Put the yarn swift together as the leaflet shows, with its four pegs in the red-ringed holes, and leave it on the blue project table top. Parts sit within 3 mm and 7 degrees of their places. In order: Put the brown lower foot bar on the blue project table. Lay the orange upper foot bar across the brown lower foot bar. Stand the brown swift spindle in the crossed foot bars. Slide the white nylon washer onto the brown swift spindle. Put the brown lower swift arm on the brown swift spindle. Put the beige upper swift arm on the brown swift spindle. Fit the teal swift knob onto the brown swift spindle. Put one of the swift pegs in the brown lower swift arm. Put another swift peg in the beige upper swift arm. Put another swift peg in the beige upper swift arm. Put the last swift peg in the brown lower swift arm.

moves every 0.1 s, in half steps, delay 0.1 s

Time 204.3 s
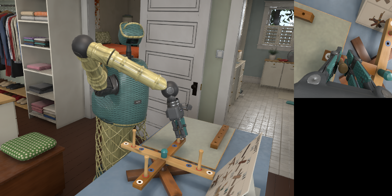C518 R551628514532594484454500411034e426532538

hold
hold
R502482496e469478517
R502456496e462472523
R503426497e459462531
R501406503e454456537
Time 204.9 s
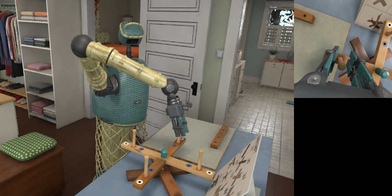C518 R551621514532594484454501411034e423530539

R484402517e440452544
R466412534499500502540e425452549
R450434553500500500540e413454552
R441462562500500500540e405462551
R452480553502500501540e419472544
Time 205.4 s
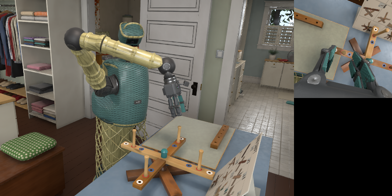C518 R542598523532593483454500411073e408522548

R468492534502500501535e439480533
R487500516
R497504503
hold
R503504497
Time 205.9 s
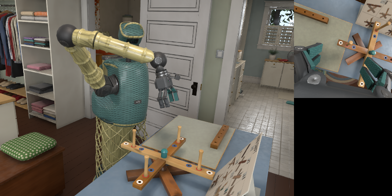C518 R535596530532593484454500411112e403521550

hold
hold
hold
hold
hold
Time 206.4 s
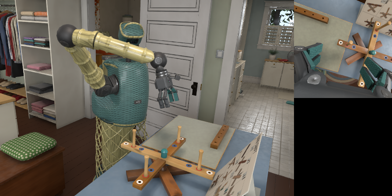C518 R535596530532593484454500411112e403521550

hold
hold
hold
hold
hold
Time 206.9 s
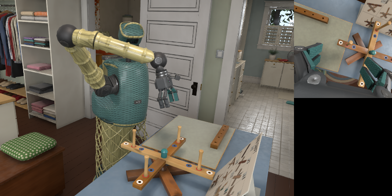C518 R535596530532593484454500411112e403521550

done
